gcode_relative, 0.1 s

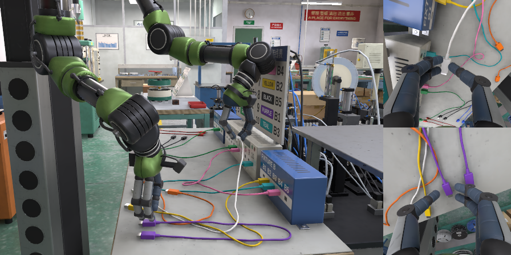R 315 -319 40, 0 0 -100, -13 -99 0, 28, tips 0 -23 145, 12 22 146, -12 22 147. L 503 -30 152, -1 -1 -100, -90 -44 1, 10, tips 0 11 144, 12 -16 147, -12 -18 145. Base. Camera 497 -982 383, -13 97 -22, 99 13 0

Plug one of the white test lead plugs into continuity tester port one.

T1 G91 G1 X0.1 Y0.3 Z-5.3 A0.0 B0.0 C0.0 S27.5
T2 G91 G1 X0.0 Y0.0 Z0.0 A0.0 B0.0 C0.0 S0.0
